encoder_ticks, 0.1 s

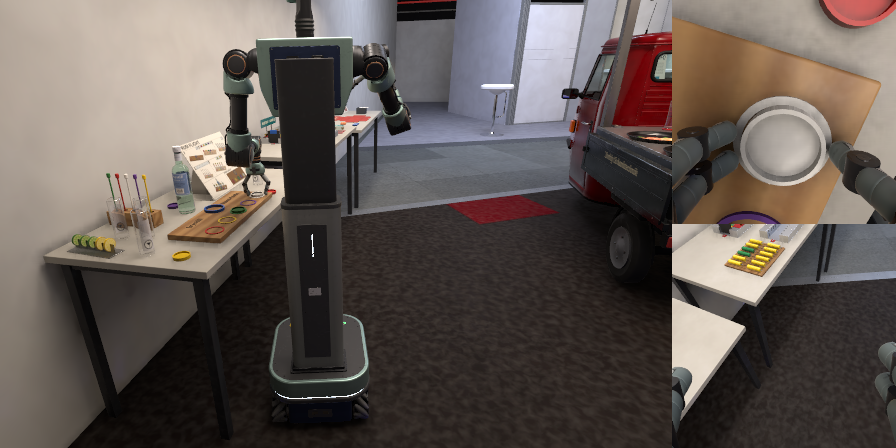R joints 31 23 126 33 -103 98, 581 -260 1296, 74 18 -64, 23 -97 0, 126, tips 0 -75 146, 12 74 147, -12 74 147. L joints -4 7 96 6 -93 91, 397 278 845, -1 1 -100, 0 -100 -1, 64, tips 0 41 146, 12 -41 147, -12 -40 147. Torso joints 867. Base. Camera -1471 -56 1430, 93 -2 -38, -3 -100 -2
2401,2315,3485,2426,881,3165,126,0,-75,146,12,74,147,-12,74,147,2008,2125,3139,2116,995,3080,64,0,41,146,12,-41,147,-12,-40,147,867,0,0,2048

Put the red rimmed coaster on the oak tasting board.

2401,2316,3486,2426,881,3166,126,0,-75,146,12,74,147,-12,74,147,2007,2126,3143,2117,992,3081,66,0,41,146,12,-41,147,-12,-41,147,867,0,0,2048
